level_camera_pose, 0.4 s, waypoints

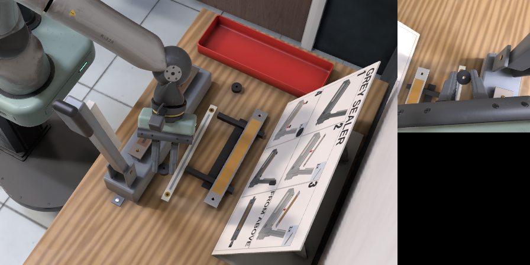R -69 1004 480, -9 84 -54, -99 -1 15, 24. Camera 1097, 0 87 49, 100 0 0
R483751370491584446401499515024

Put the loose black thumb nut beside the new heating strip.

R491764354495583445400500510000
